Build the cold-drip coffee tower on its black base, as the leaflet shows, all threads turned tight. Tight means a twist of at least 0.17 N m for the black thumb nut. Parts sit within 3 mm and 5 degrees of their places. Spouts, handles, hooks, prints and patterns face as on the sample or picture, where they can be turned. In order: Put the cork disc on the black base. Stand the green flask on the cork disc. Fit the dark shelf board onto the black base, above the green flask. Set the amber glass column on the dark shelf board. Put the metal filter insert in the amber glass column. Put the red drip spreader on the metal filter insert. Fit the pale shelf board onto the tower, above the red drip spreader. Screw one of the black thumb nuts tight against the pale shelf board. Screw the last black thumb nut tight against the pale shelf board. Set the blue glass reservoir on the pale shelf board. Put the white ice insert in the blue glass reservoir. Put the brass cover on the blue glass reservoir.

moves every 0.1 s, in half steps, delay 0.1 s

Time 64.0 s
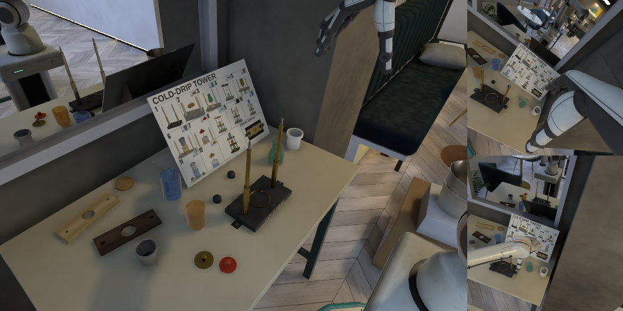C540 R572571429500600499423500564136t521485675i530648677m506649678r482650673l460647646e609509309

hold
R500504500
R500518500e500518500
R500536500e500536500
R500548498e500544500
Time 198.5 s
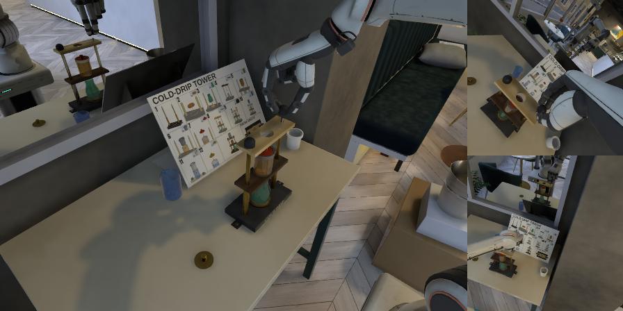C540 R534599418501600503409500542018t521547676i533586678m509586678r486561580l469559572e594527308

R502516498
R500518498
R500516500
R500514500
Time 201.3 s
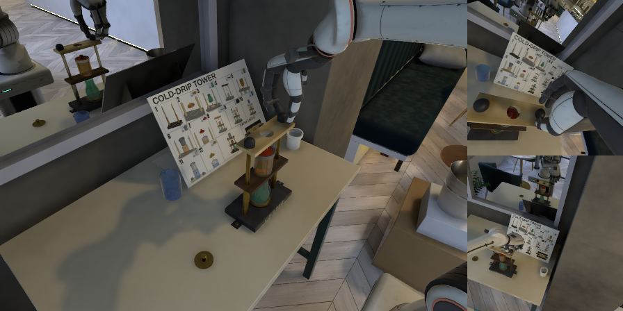C540 R531604421500600499450501587038t518532678i533592677m509592678r486560581l469559573e596526302

R463498522t503509498r500499504l501498504
R482498538t501511498r500496506l502497505
R503498543t498510499i500501501r500497505l501498504
R522498535t496506499r500498505
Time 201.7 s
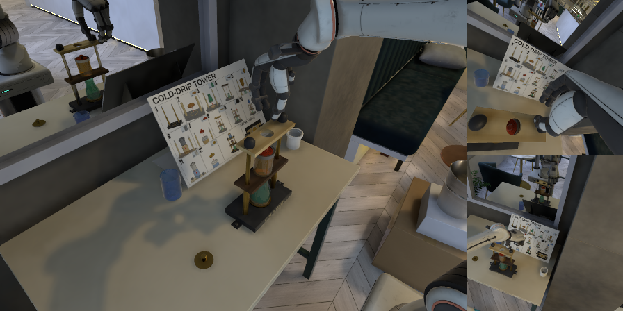C540 R525604425501600499450501587035t527538676i533595677m509595678r486557589l470555580e593527308

R536498522t494502500r500500503l500500502
R540498500t496498501r500500503l500501502
R536498480t497497501
R520498466t499494501l500501502
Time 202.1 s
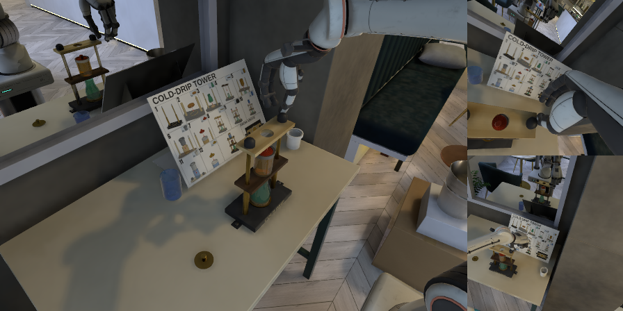C540 R532604429500600499450501587029t520545675i534595678m509595678r486557593l470555583e593527309

R503500458t501493501
R480500462t503492502
R463500474t507494502
R456500497t510500501
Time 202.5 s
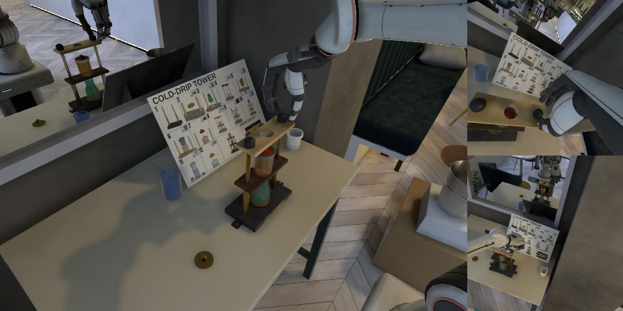C540 R532604421500600500450500587041t514533677i534595678m509595678r486557594l469555585e596526302

R460500516t509506500
R476498534t504509499
R495498542t500510498
R516498538t497508498
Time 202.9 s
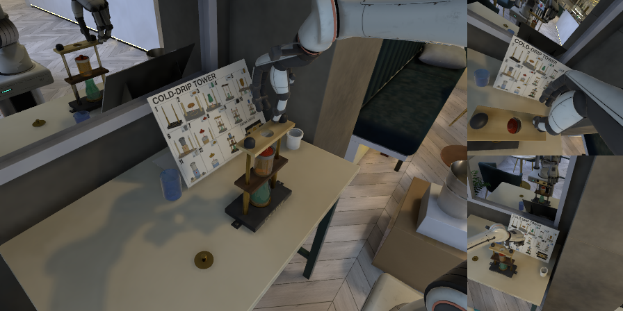C540 R525604425501600499450501587039t528535677i534595678m509595678r486557594l469555585e594527307

R533498526t494505499
R540498504t493500500
R538498484t494497500
R526498469t496493501
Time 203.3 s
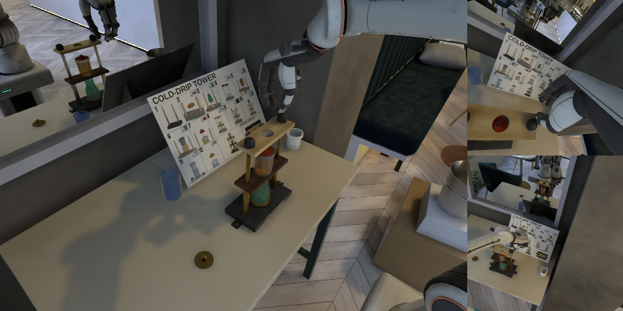C540 R532604429500600499450501587027t522547675i534595678m509595678r486557594l469555585e593527310

R507500458t499491502
R484500460t501491502
R467502470t505492502
R459502491t508498501
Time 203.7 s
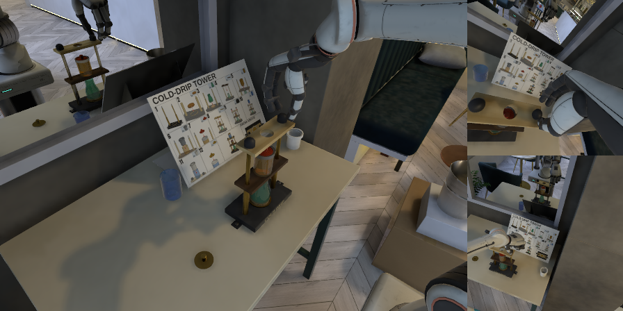C540 R532604422500600500450500587040t514534677i534595678m509595678r486557594l469555585e596526303

R459502512t509504500
R470500531t506508499
R489500541t502510499
R514498540t498509499
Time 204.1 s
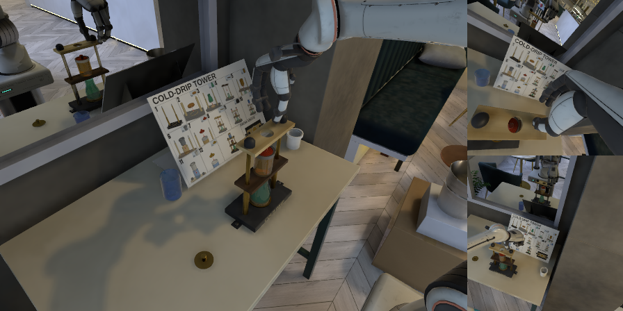C540 R525604424501600499450501587040t526533677i534595678m509595678r486557594l469555585e594527307

R531498530t495507499
R539498510t492502500
R539498490t494498500
R529498471t495494501
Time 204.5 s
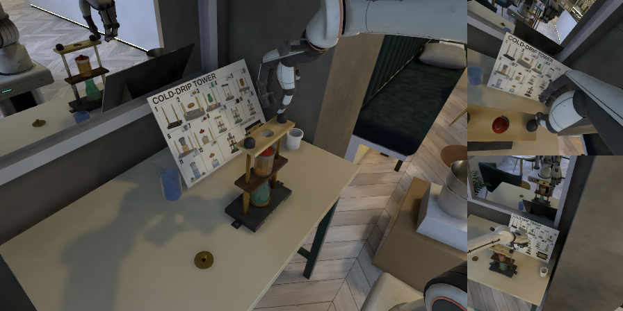C540 R531604429500600499450501587028t524546675i534595678m509595678r486557594l469555585e593527310

R514498459t497492501
R490500461t500491502
R476500465t503491502
R489502469t507495501
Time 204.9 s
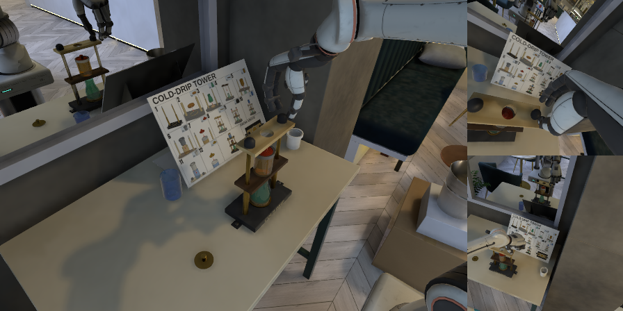C540 R533604422500600500450500587038t513536676i534595678m509595678r486557594l469555585e596526303

R511502475t509500500
R514500485t504502500
Rt501503500
R500500500t499503500
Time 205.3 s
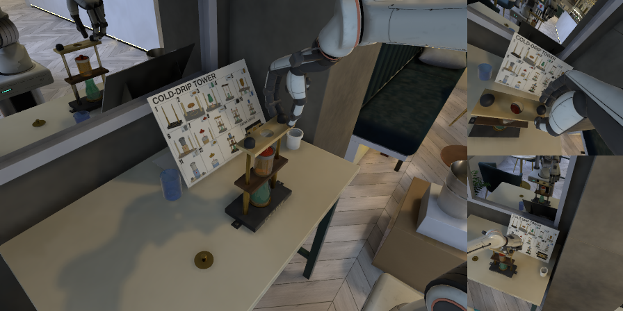C540 R534604418500600500450500587039t522535677i534595678m509595678r486557594l469555585e598527299

hold
R498498500
R482498502
R467498506
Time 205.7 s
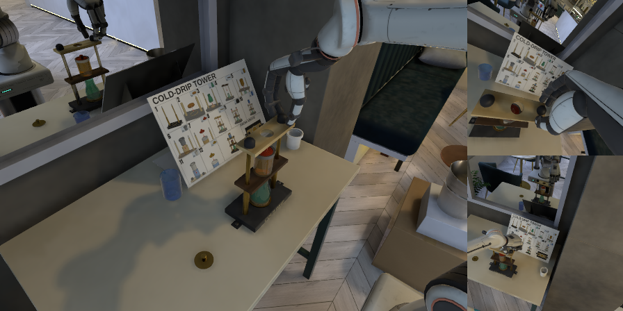C540 R533604418500600500450500587036t521537677i534595678m509595678r486557594l469555585e598527299

R466500516
R473500527
R482500536
R491500543t498504499
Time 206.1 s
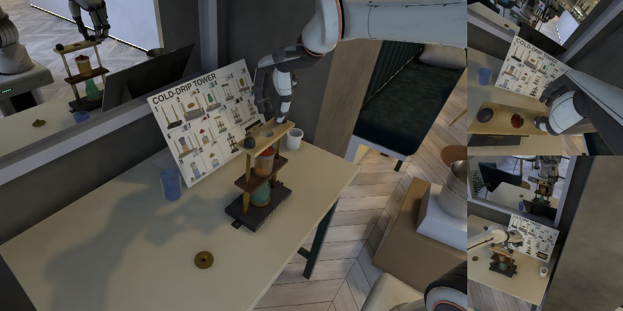C540 R526604422501600499450501587040t524534678i534595678m509595678r486557594l469555585e595526305

R512500541t496505499
R533500532t494504499
R545498511t493500499
R544498487t496498500
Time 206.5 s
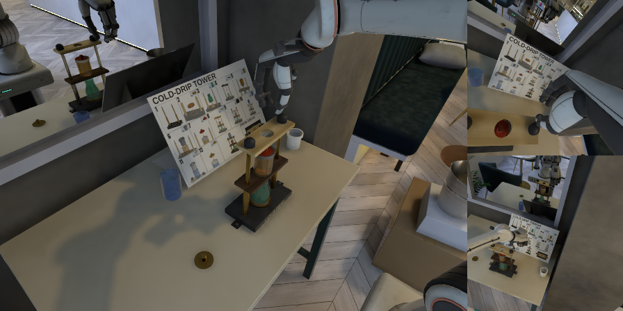C540 R529604430500600499450501587032t522542676i534595678m509595678r486557594l469555585e592527311

R528498467t497495501
R509498459t499494501
R486500460t502494501
R467502472t506494501
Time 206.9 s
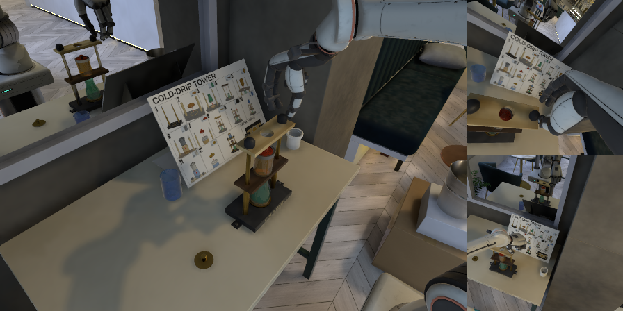C540 R534604424500600500450500587034t514539676i533595678m509595678r486557594l469555585e595526304

R458504493t509498501
R458504516t510503501
R476506534t507508500
R499506542t503510499
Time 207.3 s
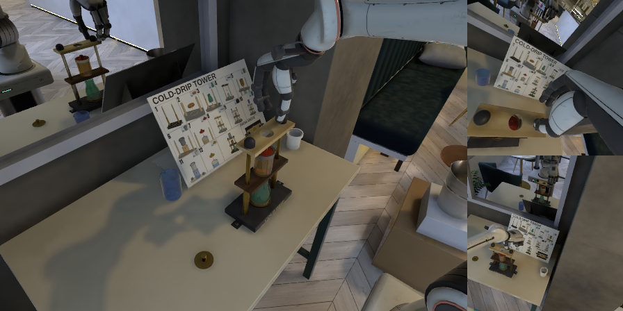C540 R526604423501600499450501587043t524531677i534595678m509595678r486557594l469555585e594526306

R524502535t498508499
R540500522t494505499
R543500497t493501500
R537500476t494498500
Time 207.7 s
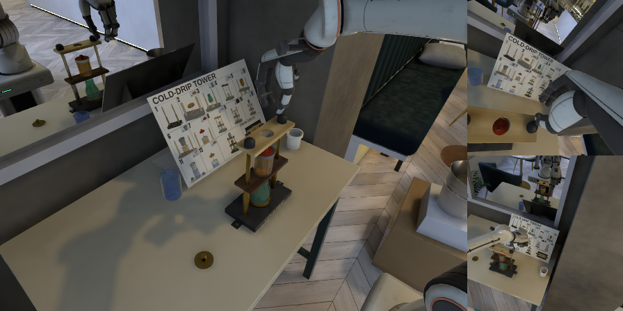C540 R530604429500600499450501587030t525544676i534595678m509595678r486557594l469555585e592527310

R528500463t494492502
R518502460t496488503
R503502456t500488502
R490500461t502493501
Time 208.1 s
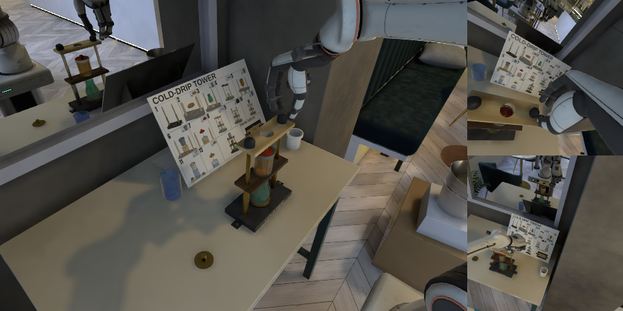C540 R535604422500600500450500587035t518539677i533595678m509595678r486557594l469555585e596526303

R491498475t502499500
Rt502502500
hold
R500500500
